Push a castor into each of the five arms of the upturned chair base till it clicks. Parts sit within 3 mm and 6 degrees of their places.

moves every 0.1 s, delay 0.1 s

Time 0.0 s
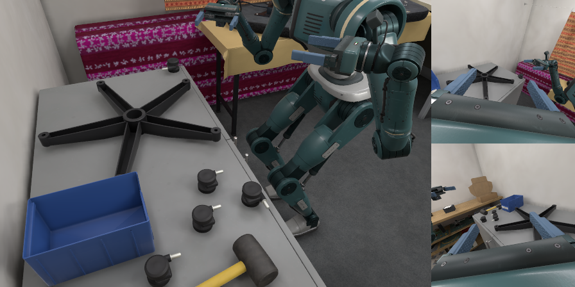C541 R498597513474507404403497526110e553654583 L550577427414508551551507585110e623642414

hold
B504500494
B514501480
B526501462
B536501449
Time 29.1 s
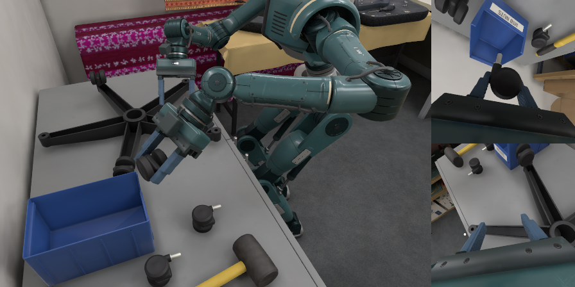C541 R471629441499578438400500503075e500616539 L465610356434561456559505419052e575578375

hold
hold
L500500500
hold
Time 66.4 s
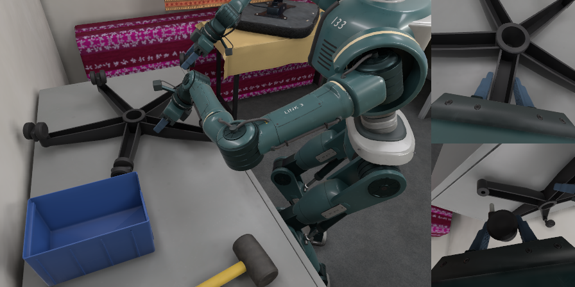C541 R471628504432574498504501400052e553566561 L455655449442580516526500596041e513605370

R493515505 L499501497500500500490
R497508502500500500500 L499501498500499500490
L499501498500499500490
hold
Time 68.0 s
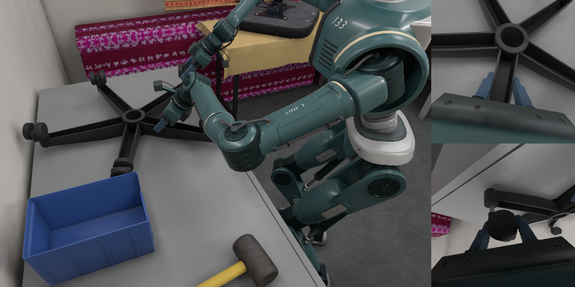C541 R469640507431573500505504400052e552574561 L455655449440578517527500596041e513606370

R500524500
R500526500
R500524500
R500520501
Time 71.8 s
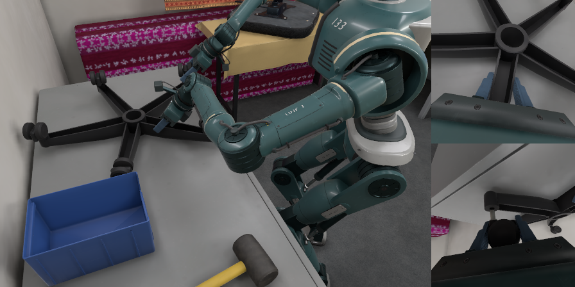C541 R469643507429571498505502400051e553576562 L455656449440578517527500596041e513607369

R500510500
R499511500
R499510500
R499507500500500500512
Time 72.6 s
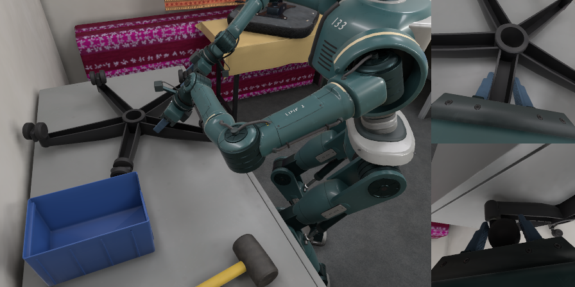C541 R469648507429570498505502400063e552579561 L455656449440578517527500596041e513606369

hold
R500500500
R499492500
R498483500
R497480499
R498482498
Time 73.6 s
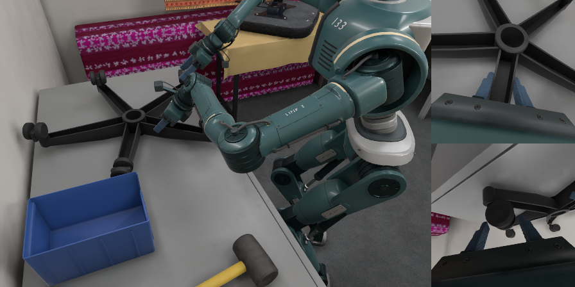C541 R469639507429571498505502400063e553574562 L455656449440578517527500596041e513607369

R499500500500500500460
R499501500500500500460
R499502500500500500460
R500503500500500499490
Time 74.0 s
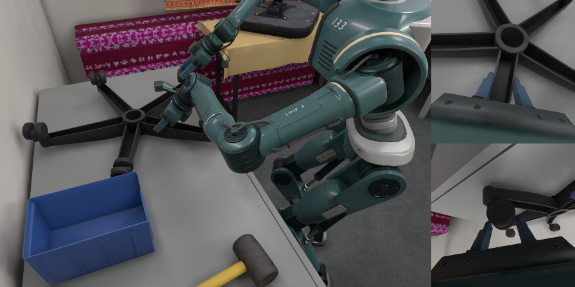C541 R468638507429570498505502400045e553574562 L455656449440578517527500596041e513606369

R500504499499500499490
R500504499499500499490
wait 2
R500507499
R500511499
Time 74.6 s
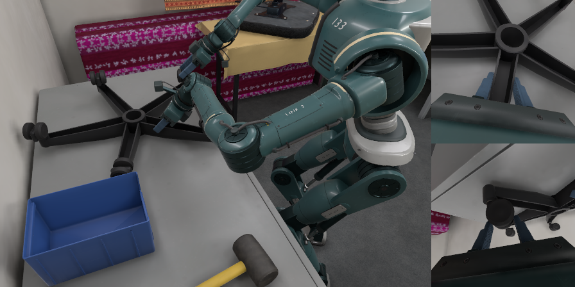C541 R468638507428570498505502400045e553574562 L455656449440578517527500596041e513607369

R500516500
R500521500
hold
hold
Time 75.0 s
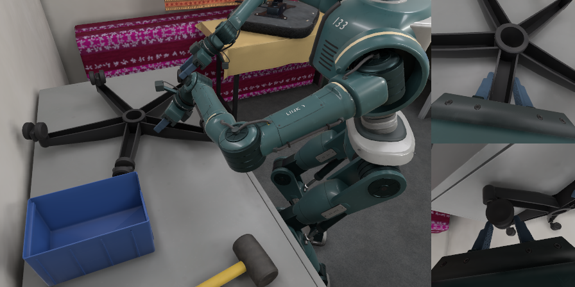C541 R468639507427568499504503400045e553576562 L455655449439578516527501596041e513607370

R500510499
R500501499
R500500499
hold
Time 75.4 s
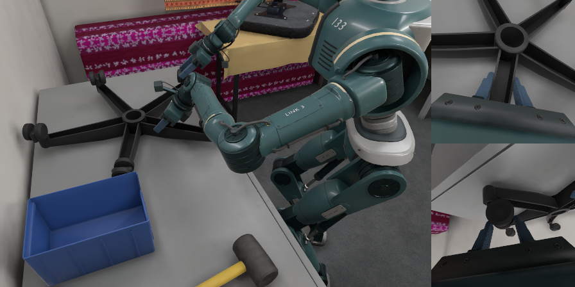C541 R468639507428570499505503400045e553575562 L455656449440578517527500596041e513607369

hold
R500499500
R500497500
hold
hold
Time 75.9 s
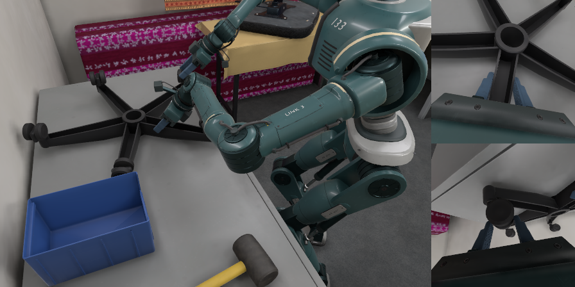C541 R468639507429570498505503400045e553574562 L455656449440578517527500596040e513606369

R500497500499500500525 L500509497498498498520
L500508497
R500498500 L500507497
R500499500 L499496500500500499500
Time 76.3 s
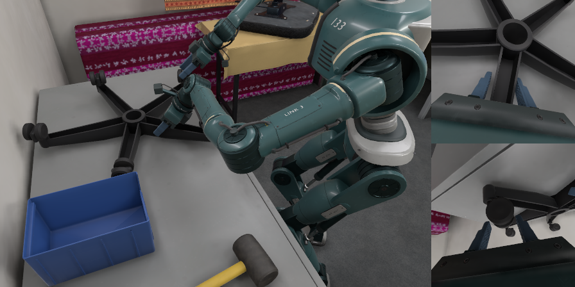C541 R468638507429570498505503400058e553574562 L455658448441579516526501596054e513607370

R502491500 L502488500
R505480500499500500520e505485503 L505479499500500500530e497488497
R509466500 L508467498
R513457501 L511459497
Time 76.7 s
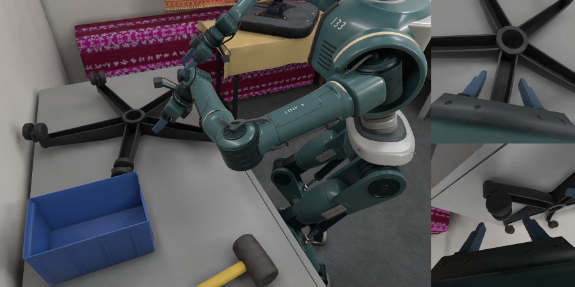C541 R470632507429570497505502400083e555571563 L456651448441579516526501596074e512604369

R516454501 L514456497
R518455501 L516456496
R519461500 L516462496
R517469500 L514469497
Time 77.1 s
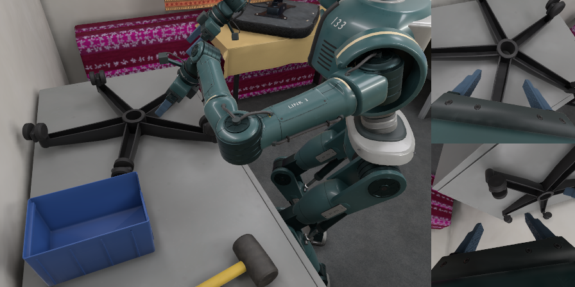C541 R479610507429570497505501400090e564559567 L463629446441579516526500596090e511595365

R512480501 L510479498
R508487501 L507488498
R504494500 L503494499
L501498500
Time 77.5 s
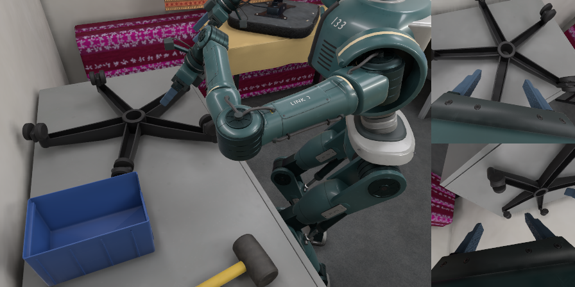C541 R483603507429570497505502400090e567557568 L467623445441579516526500597090e511592364

R499500500
hold
R500500500
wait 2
R501500500
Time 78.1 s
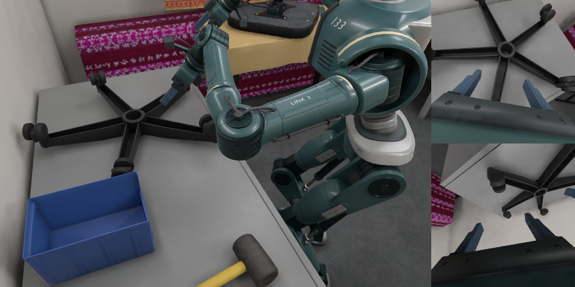C541 R483603507429570498505502400090e567557568 L467623445441579516526500597090e511592364

hold
hold
hold
hold
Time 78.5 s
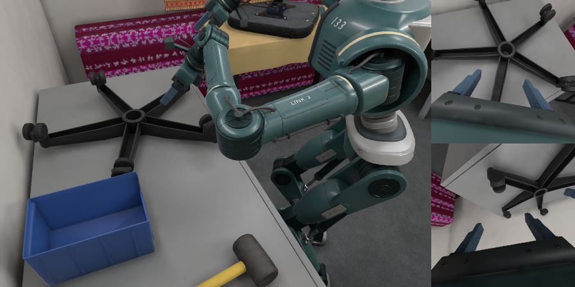C541 R483603507429570497505502400090e567557568 L467623445441579516526500596090e511592364

hold
hold
hold
hold
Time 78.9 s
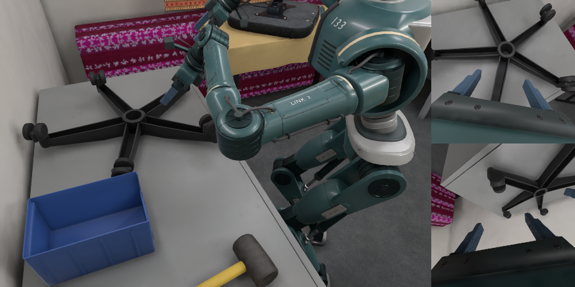C541 R483603507429570498505502400090e567557568 L467623445441579516526500596090e511592364

hold
hold
hold
hold
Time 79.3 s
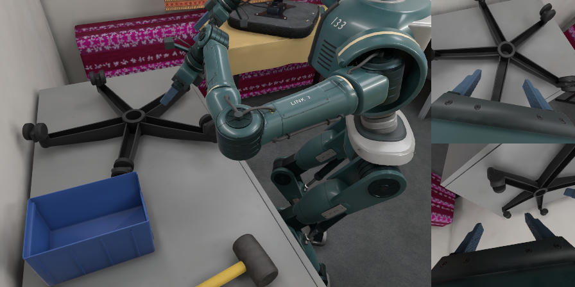C541 R483603507429570498505502400090e567557568 L467623445441579516526500596090e511592364

done
